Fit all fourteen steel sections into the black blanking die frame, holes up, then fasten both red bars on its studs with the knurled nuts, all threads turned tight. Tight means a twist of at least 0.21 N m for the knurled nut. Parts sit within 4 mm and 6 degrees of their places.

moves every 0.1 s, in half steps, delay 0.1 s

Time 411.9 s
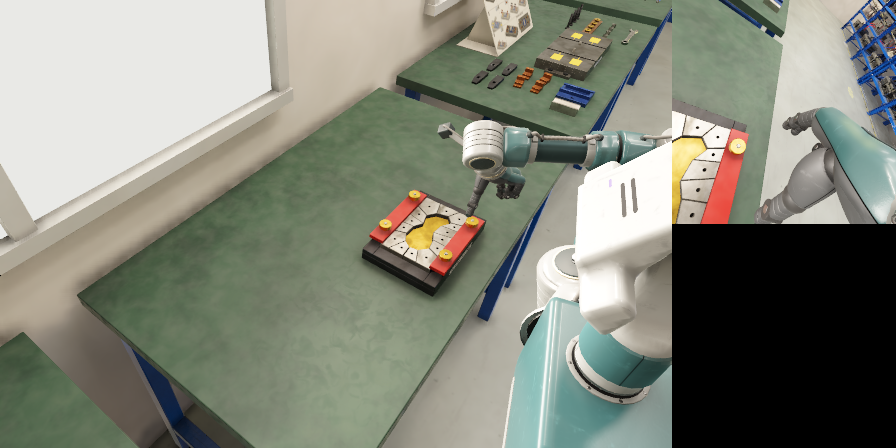C543 R588665446500600500580500561096t515488623i524605624m507606626r490540566l478540559e647611408

R500492496
hold
hold
hold
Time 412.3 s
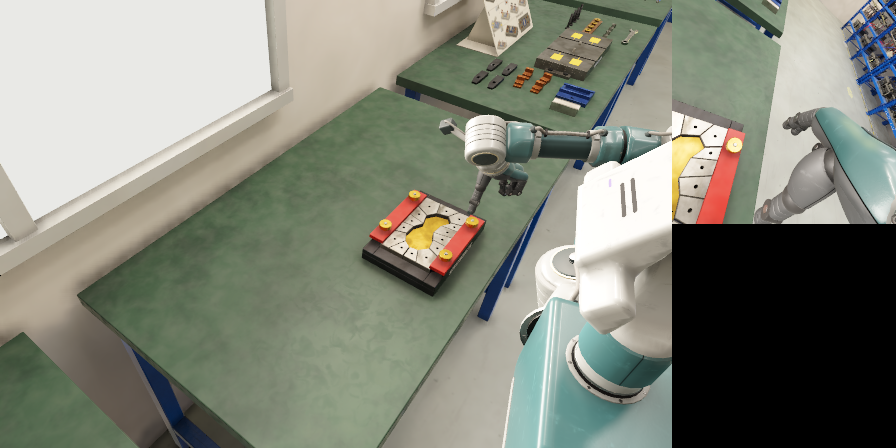C543 R588663445500600500580501560096t515488623i524605624m507606626r490540566l478540559e647609407

hold
hold
hold
hold
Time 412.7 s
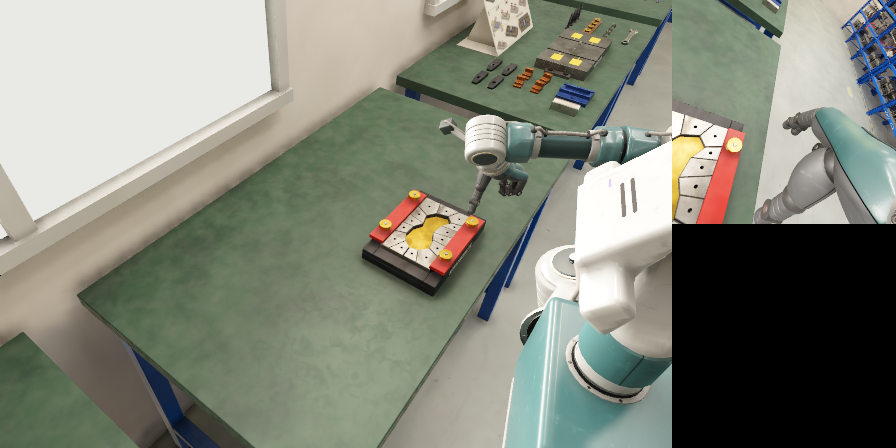C543 R588663445500600500580501560096t515488623i524605624m507606626r490540566l478540559e647609407

hold
hold
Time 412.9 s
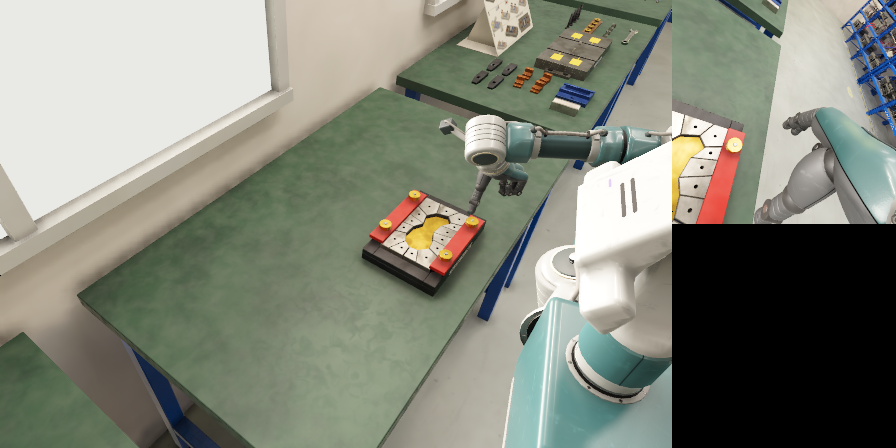C543 R588663445500600500580501560096t515488623i524605624m507606626r490540566l478540559e647609407

hold
hold
hold
hold
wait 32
done
